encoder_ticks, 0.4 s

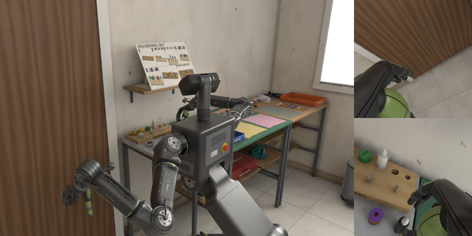R joints 111 83 -103 111 -105 58 -131, 485 -381 88, 11 20 -97, 97 -21 7, 43, tips 15 18 125, 24 76 126, 6 76 126, -10 40 66, -22 39 59. L joints -48 42 94 114 90 -98 -24, 155 569 65, 0 0 -100, -100 0 0, 96, tips 15 12 123, 21 -106 124, 4 -106 125, -13 -107 122, -28 -104 102. Torso joints 262. Base. Camera -716 1004 711, 63 -71 -31, -75 -67 0
3306,2996,875,3316,852,2710,559,43,15,18,125,24,76,126,6,76,126,-10,40,66,-22,39,59,1500,2525,3120,3343,3069,930,1771,96,15,12,123,21,-106,124,4,-106,125,-13,-107,122,-28,-104,102,262,0,0,2048

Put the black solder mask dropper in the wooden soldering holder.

3272,3000,861,3315,829,2670,569,38,15,20,125,24,73,125,6,74,126,-10,40,66,-21,39,59,1500,2525,3120,3343,3069,930,1771,96,15,12,123,21,-106,124,4,-106,125,-13,-107,122,-28,-104,102,262,0,0,2048
